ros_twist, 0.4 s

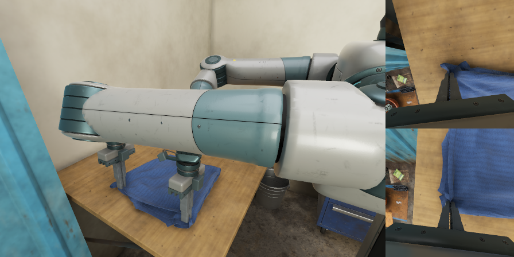R 428 137 23, 0 9 -100, 1 -100 -9, 4. L 732 137 20, 0 6 -100, 1 -100 -6, 3. Base. Camera 160 523 538, 48 -77 -41, -85 -53 -1

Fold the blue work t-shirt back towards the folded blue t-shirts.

right_twist: {linear: {x: -0.003, y: -0.013, z: 0.056}, angular: {x: -0.02, y: 0.01, z: 0.00}}
right_gripper: {position: 0.001}
left_twist: {linear: {x: -0.004, y: -0.012, z: 0.056}, angular: {x: -0.02, y: -0.02, z: 0.00}}
left_gripper: {position: 0.001}
cmd_vel: {linear: {x: 0.000, y: 0.000}, angular: {z: 0.000}}
